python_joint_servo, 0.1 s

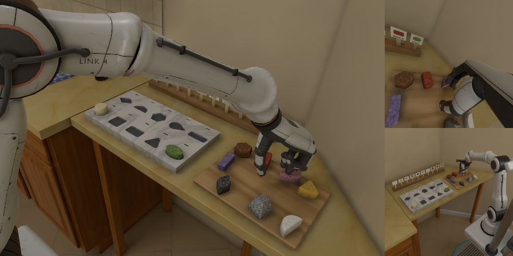R joints 22 16 102 -27 32 20, 657 -255 74, -1 1 -100, 80 -60 -1, 54, tips 22 29 177, 34 104 178, 9 104 178, -14 57 94, -31 55 84. Torso joints 484. Base. Camera 56 -392 604, 67 46 -58, 59 -81 4
arm.servo_j([0.386, 0.278, 1.777, -0.467, 0.566, 0.349])
arm.gripper.move(0.054)
arm.move_thumb(0.022, 0.029, 0.177)
arm.move_index(0.034, 0.104, 0.178)
arm.move_middle(0.009, 0.104, 0.178)
arm.move_ring(-0.014, 0.057, 0.094)
arm.move_little(-0.031, 0.055, 0.084)
torso.move(0.484)
base.move(0.000, 0.000, 0.000)

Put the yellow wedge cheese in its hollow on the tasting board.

arm.servo_j([0.429, 0.367, 1.660, -0.564, 0.613, 0.457])
arm.move_little(-0.030, 0.055, 0.084)
